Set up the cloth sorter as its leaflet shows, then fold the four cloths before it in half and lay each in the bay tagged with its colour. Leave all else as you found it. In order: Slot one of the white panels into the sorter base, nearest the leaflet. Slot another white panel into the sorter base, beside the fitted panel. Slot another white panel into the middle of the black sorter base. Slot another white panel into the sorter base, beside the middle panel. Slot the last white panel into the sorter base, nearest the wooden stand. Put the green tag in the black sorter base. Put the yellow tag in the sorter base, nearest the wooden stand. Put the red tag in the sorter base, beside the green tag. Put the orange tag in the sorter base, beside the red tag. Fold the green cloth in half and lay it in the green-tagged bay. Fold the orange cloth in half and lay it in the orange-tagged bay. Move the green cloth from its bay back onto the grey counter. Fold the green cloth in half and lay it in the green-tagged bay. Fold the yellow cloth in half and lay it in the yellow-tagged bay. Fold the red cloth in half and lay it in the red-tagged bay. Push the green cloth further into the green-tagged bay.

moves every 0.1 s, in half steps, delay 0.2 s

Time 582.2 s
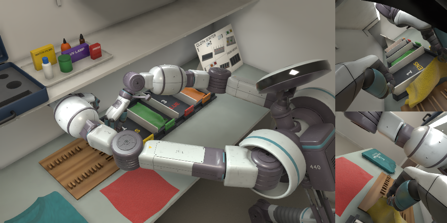C539 R447745513490599488435484426000t521549653i530566655m506562653e570715582 L413746545510598518435520426004t520446651i530433653m506410654e470706449

R534474476490500508500 L514496474498502498500
R538472472490500508500e528506528 L514496470i499508496
R538472472490500508500 L516494470
R536470470490500508500 L516494468500500498500
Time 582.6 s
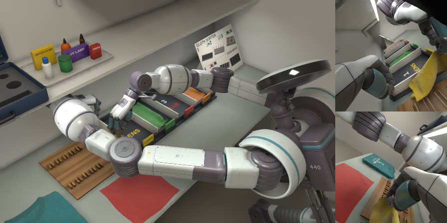C539 R453740508484597482435476427000t521549653i530566655m506562653e575717586 L415745540510598517435520427004t519447651i531435652m506410654e469707441

R536470472492500506500 L518494466i499508496e496498450
R536466474494500504500 L518496468e498496450
R534462476 L518494468500500496500
R534462476498498502500 L518496470
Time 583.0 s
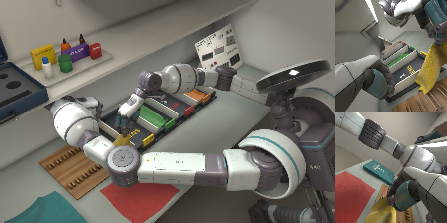C539 R461734503479595477437469429000t521549653i530566655m506562653e580718592 L419744534510598517435520427004t519447652i530436651m506410654e469707431

R532462478 L518496470
R530462478500500498500e508470510 L518498468498500498500
R530458478e502462506 L518496468
R532456480502500498500e504464506 L520494468500502496500
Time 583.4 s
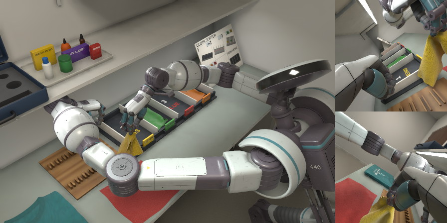C539 R468725498478594476437467429000t521549653i530566655m506562653e583715595 L423743528512598517435520426004t519448652i530436651m506410654e469707422

R534458480e506468506 L522494468
R536460484502500498500 L526496470
R540466490502500496500 L528496470
R544472498502498496500 L532494470498500498500
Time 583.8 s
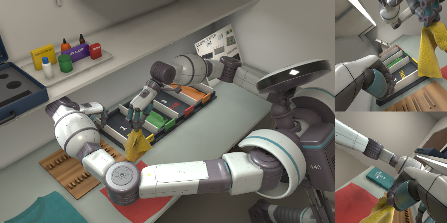C539 R475717494479595477437469429000t521549653i530566655m506562653e584708596 L428742521513598516435521427004t519448652i530436651m506410654e470708413

R548480508502498496500 L534494470
R550486516504500496500 L536496474e508494456
R550494522504500496500 L536498476
R550498522504500496500e538490526 L536496478
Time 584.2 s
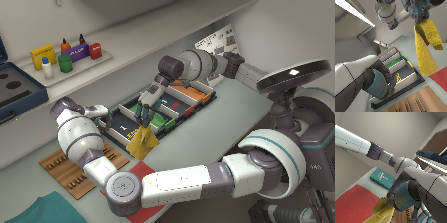C539 R485711494481596479437472428000t521549653i530566655m506562653e588703599 L435741515514598516435521426004t519448652i530436651m506410654e472708403

R548502526502500494500e540488526 L534498480
R548502526502500494500e536492522 L536498482498500500500
R548502526504498496500e536500522 L536498482
R548500526504498496500e536496520 L536496482
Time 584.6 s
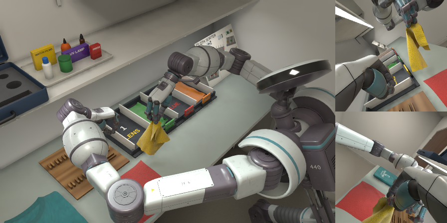C539 R495711500483597482435475428000t521549653i530566655m506562653e596701605 L443741510514598515435521426004t519448652i530436651m506410654e474707395

R550500526504500496500 L536496480500502500500
R550500524504500496500 L536496482
R548502526504500494500 L536498482498500500500
R548502526 L536498482
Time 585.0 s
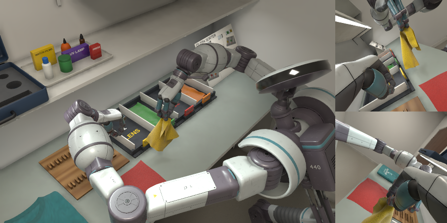C539 R506711506485598484435479427000t521549653i530566655m506562653e604700610 L450740507513598515435519427004t519448652i530436651m506410654e476707388

R548502526502500496500 L536498482
R546500524504500496500e542492518 L534496482500500500500
R540500520504500496500e536488514 L530496484
R534500516502500496500 L524498486
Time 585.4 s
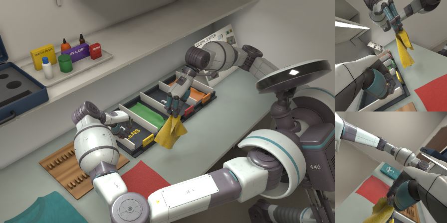C539 R516712511488598486435482426000t521549653i530566655m506562653e613701615 L458739503512598514435519426004t519448652i530436651m506410654e479707381

R524500514502500496500 L518500490
R514502510 L512500494
R506500504
hold
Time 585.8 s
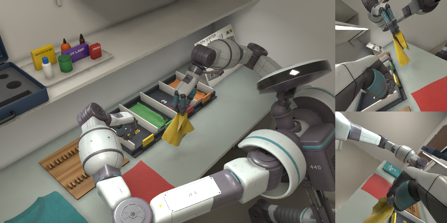C539 R523712515490599488434484426000t521549653i530566655m506562653e619700617 L463739501512598514435518426004t519448652i530436651m506410654e481706377

hold
R500500500
hold
hold
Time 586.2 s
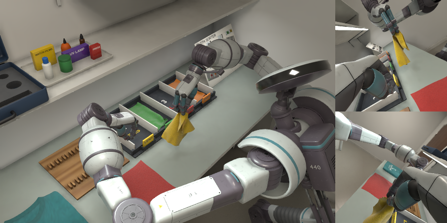C539 R523712515490599489434485426000t521549653i530566655m506562653e620700618 L463739501512598514435519426004t519448652i530436651m506410654e481706377

hold
hold
hold
hold
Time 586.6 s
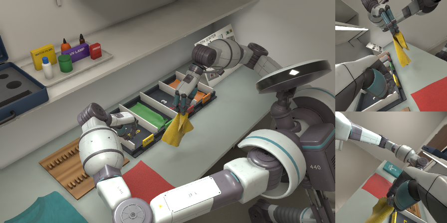C539 R523712515490599489434485426000t521549653i530566655m506562653e620700618 L463739501512598514435519426004t519448652i530436651m506410654e481706377

hold
hold
hold
hold
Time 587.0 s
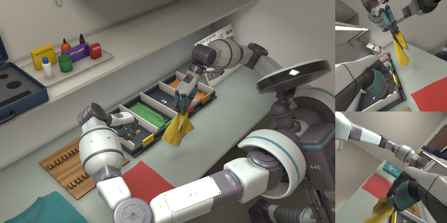C539 R523712515490599489434485426000t521549653i530566655m506562653e620700618 L463739501512598514435519426004t519448652i530436651m506410654e481706377

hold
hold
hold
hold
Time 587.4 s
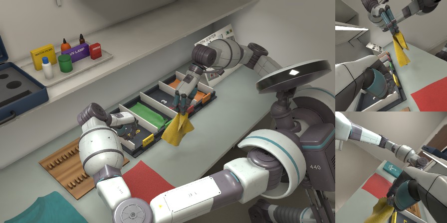C539 R523712515490599489434485426000t521549653i530566655m506562653e620700618 L463739501512598514435519426004t519448652i530436651m506410654e481706377

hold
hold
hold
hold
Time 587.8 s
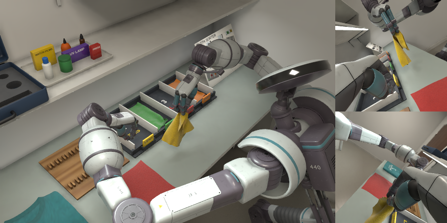C539 R523712515490599489434485426000t521549653i530566655m506562653e620700618 L463739501512598514435519426004t519448652i530436651m506410654e481706377

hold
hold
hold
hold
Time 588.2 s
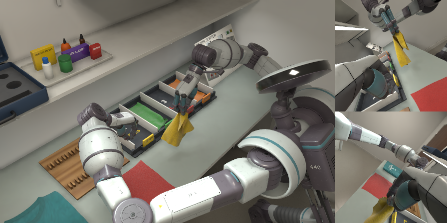C539 R523712515490599489434485426000t521549653i530566655m506562653e620700618 L463739501512598514435519426004t519448652i530436651m506410654e481706377

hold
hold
R500500502 L502500502498498498500t503515501i500486503m500511500
R498500504500502500500 L506502504496494494500t503517501i500485503m500508500
R498500506500504500500 L510502506496490488500t503518502i500485503m500504500
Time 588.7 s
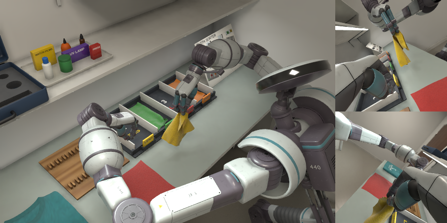C539 R523712515490599489434485426000t521549653i530566655m506562653e620700618 L463739501512598514435519426004t519448652i530436651m506411654e481706377

R498500506500506500500 L514502508496488484500t500511501i500489501e500498500
R496500508500508500500 L516502510494484480500e500498500
R496500508500508500500 L520502512492482478500e500500500
R496500510500508500500 L522504514492480478500e502502496
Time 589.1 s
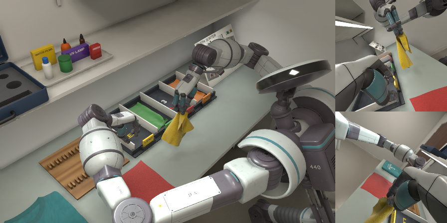C539 R523712517490599489432485428000t521549653i530566655m506562653e621699618 L466739502521597512443522421029t521467653i530418654m506417655e481707377

R496500510500510500500 L522504514494480478500
R496500510500510500500 L520504512494480476500
R496500510500510500500 L520504510494480476500
R496500510502508502500 L520504512492480476500
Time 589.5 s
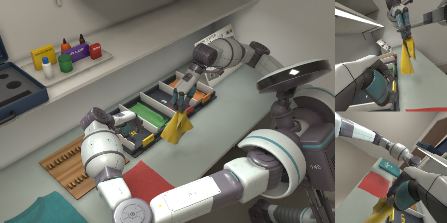C539 R522712519489599489427485433000t521549653i530566655m506562653e622698618 L471740505535593511459526413032t521468653i530416654m506416655e481707376

R496500510500508502500 L522504512492480476500
R496500510500510500500 L522504512494480478500
R496500512500510500500 L522504510494480478500
R496500510500508500500 L522504510494480476500
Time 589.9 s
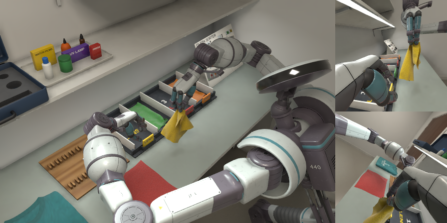C539 R521712521488599490423484438000t521549653i530566655m506562653e624697619 L476740508549586512477526406032t521468653i530416654m506416655e482708375

R496500510500508500500 L520504510492480476500
R496500510502510500500 L520504512492480476500
R496498510500510500500 L522504512494480478500
R498498510500508500500 L524506510494480478500
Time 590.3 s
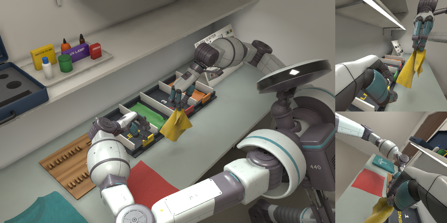C539 R520712523488599491419485443000t521549653i530566655m506562653e625697619 L481740510561577516495524403032t521468653i530416654m506416655e483709372

R496500510500508500500 L524506510494480476500
R496500510500510500500 L522504510492480476500
R496500510500510500500e508490502 L522504510492480476500
R496500510500510500500e508488502 L522504510494480478500e508494486
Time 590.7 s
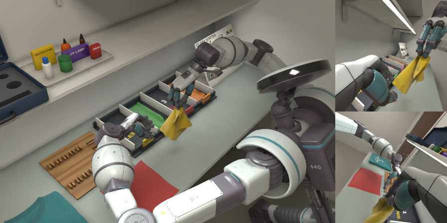C539 R519712525487599492415485449000t521549653i530566655m506562653e626696619 L486741513571567522513518403032t521468653i530416654m506416655e485710370

R496500510500508500500 L524506510494480478500
R498500510502508500500 L522504510492480478500
R496500510502510502500 L524506510492480476500
R496500510500510502500 L524506510494480476500
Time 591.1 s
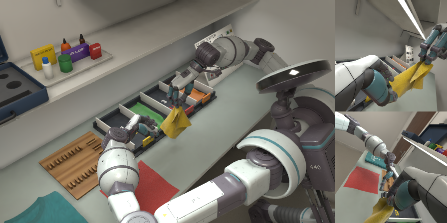C539 R518712527487599493412485454000t522549653i530566655m506562653e628694620 L491741516578556530530510405032t521468653i530416654m506416655e486709367

R496500510500508500500 L524506510494480476500
R496500510500508500500 L524504510492480478500
R496498508500508500500 L524504508492480478500
R498500508500508500500 L522504508494482480500
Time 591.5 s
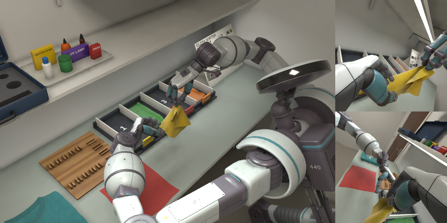C539 R517712530486599494409485460000t522550653i530566655m506562653e629693620 L496742519581543539544499410032t521468653i530416654m506416655e488709364

R498500508500508500500 L520504506494486484500
R498500506500506500500 L514502506496488488500
R498500504 L510502504498492490500
L506502502498496494500
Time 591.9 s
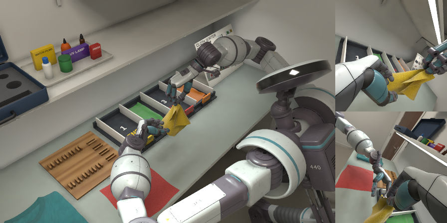C539 R516712531486599494407485466000t522550653i530566655m506562653e629692620 L501743521582534547553488416032t521468653i530416654m506416655e489709362

hold
hold
hold
hold
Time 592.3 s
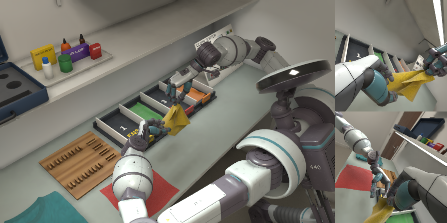C539 R516712532486599495407485466000t522550653i530566655m506562653e629692620 L502743522581531549555485418032t521468653i530416654m506416655e490709361

hold
hold
hold
hold
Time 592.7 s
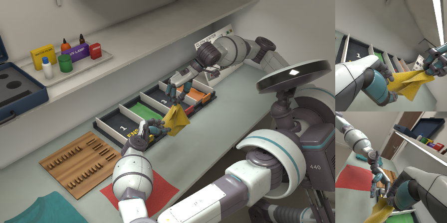C539 R516712532486599495407485466000t522550653i530566655m506562653e629692620 L502743522581531549555485418032t521468653i530416654m506416655e490709361

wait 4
L502500502
L506500504
L512500506
L514502506
L518502508
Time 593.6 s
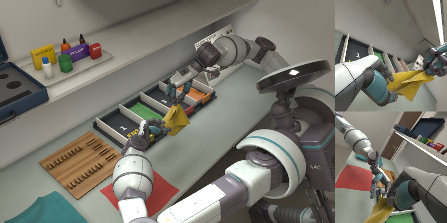C539 R516712532486599495407485466000t522550653i530566655m506562653e629692620 L502743522581531549555485418032t521468653i530416654m506416655e490709362

L520502510
L524500512
L524500512
L522502512
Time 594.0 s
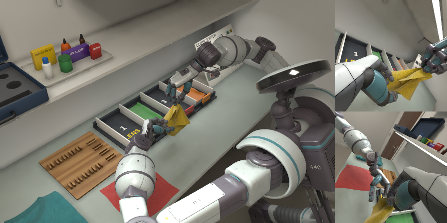C539 R516712532486599495407485466000t522550653i530566655m506562653e629692620 L506743524581531549555485418032t521468653i530416654m506416655e489710363

L522502512
L522502510
L520502510
L518502510
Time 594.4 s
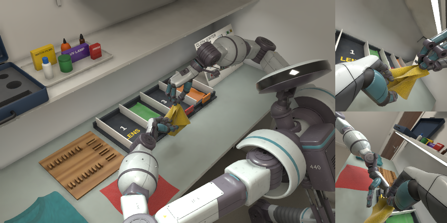C539 R516712532486599495407485466000t522550653i530566655m506562653e629692620 L511743527581531549555485418032t521468653i530416654m506416655e487710365

L518502510e492490510
L514500506e496494506
L508500504e498498502
L504502502
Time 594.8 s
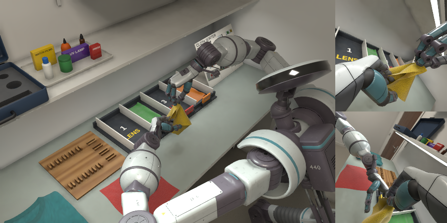C539 R516712532486599495407485466000t522550653i530566655m506562653e629692620 L515744529581531549555485418032t521468653i530416654m506416655e486709367

hold
hold
hold
hold
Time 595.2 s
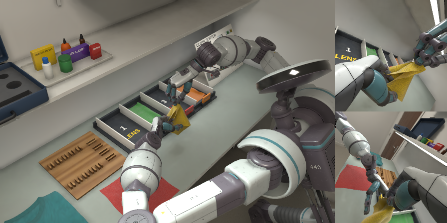C539 R516712532486599495407485466000t522550653i530566655m506562653e629692620 L516744529581531549555485418032t521468653i530416654m506416655e486709368

hold
hold
hold
hold
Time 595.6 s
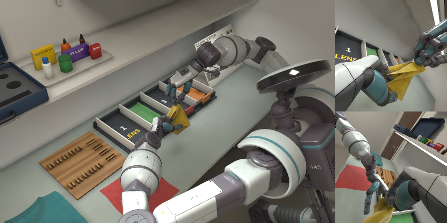C539 R516712532486599495407485466000t522550653i530566655m506562653e629692620 L516744529581531549555485418032t521468653i530416654m506416655e486709368

hold
hold
hold
hold
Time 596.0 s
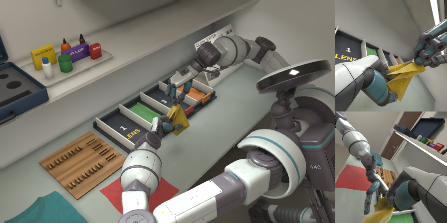C539 R516712532486599495407485466000t522550653i530566655m506562653e629692620 L516744529581531549555485418032t521468653i530416654m506416655e486709368

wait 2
Lt500496500i500501500m500502500
Lt500493500i500504500m500505500
hold
Lt500494500i500504500m500505500
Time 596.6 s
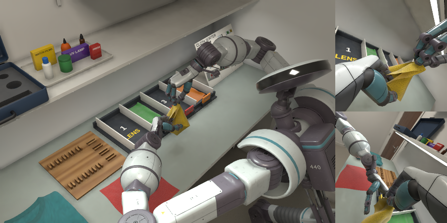C539 R516712532486599495407485466000t522550653i530566655m506562653e629692620 L516744529581531549555485418030t521467653i530416654m506417655e486709368

Lt500495500i500504500m500505500
Lt500495500i500504500m500505500
Lt500495500i500504500m500505500
Lt500495500i500504500m500505500
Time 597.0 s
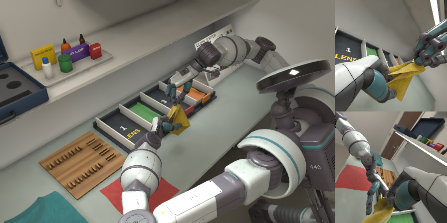C539 R516712532486599495407485466000t522550653i530566655m506562653e629692620 L516744529581531549555485418016t521459653i530421654m506424655e486709368

Lt500495500i500504500m500505500
Lt500495500i500504500m500505500
Lt500495500i500504500m500505500
Lt500495500i500504500m500505500
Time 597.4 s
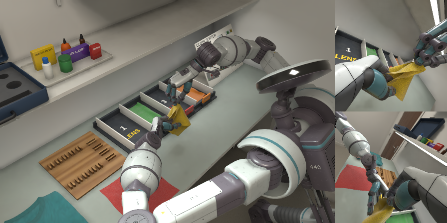C539 R516712532486599495407485466000t522550653i530566655m506562653e629692620 L516744529581531549555485418005t522453654i530426654m506430655e486709368

Lt500495500i500505500m500505500
Lt500494500i500505500m500506500
Lt500494499i500506500
Lt500497498i500507499
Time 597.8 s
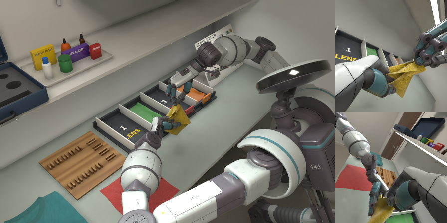C539 R516712532486599495407485466000t522550653i530566655m506562653e629692620 L516744529581531549555485418000t522450654i530430655m506434656e486709368

Lt500497498i500508499m500504498
Lt501489497i499507498m500505498
Lt502478493i499511495m500507496
Lt503469489i499517492m501510495
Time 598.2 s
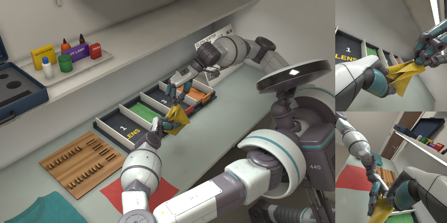C539 R516712532486599495407485466000t522550653i530566655m506562653e629692620 L516744529581531549555485418000t521452654i531434656m506437656e486709368

Lt503468487i499519491m501511494
hold
hold
hold
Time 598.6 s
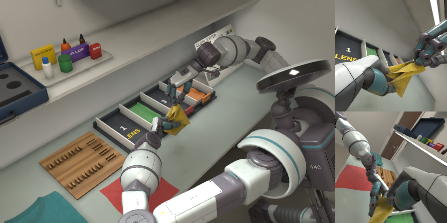C539 R516712532486599495407485466000t522550653i530566655m506562653e629692620 L516744529581531549555485418000t521448654i532434655m506437656e486709368

hold
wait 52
L496498496500500502500
L492494494498500504500
L488490490498500508500
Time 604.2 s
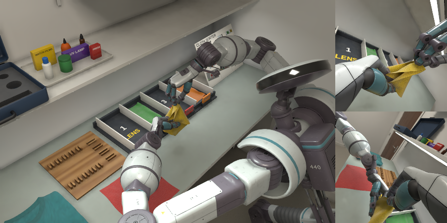C539 R516712532486599495407485466000t522550653i530566655m506562653e629692620 L516744529581531549555485418000t521448654i532434655m505437656e486709368

L486490486498502510500
L482486484496502512500
L478484482496502514500
L476480480496502516500
